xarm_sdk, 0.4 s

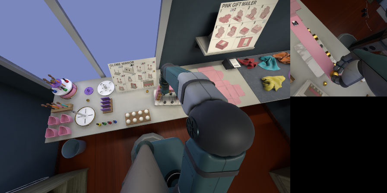R 132 549 282, -2 60 -80, 3 -80 -60, 15, tips 15 33 124, 24 62 125, 6 64 125. Base. Head 80 67. Camera -50 229 913, 7 39 -92, 99 -17 0
arm.set_servo_cartesian([131.8, 549.3, 281.9, -143.0, 0.0, 1.9])
arm.set_gripper_position(129)
arm.move_thumb(15.1, 33.4, 123.7)
arm.move_index(23.7, 61.7, 125.2)
arm.move_middle(6.0, 64.3, 124.6)
base.move(0.0, 0.0, 0.0)
head.move(80.1, 67.0)

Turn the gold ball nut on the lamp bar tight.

arm.set_servo_cartesian([131.8, 550.9, 279.7, -143.1, 0.0, 2.0])
arm.set_gripper_position(230)
arm.move_thumb(14.8, 26.3, 123.8)
arm.move_index(23.8, 69.0, 125.3)
arm.move_middle(6.0, 71.0, 124.6)
base.move(0.1, 0.0, 0.0)
head.move(80.0, 67.0)
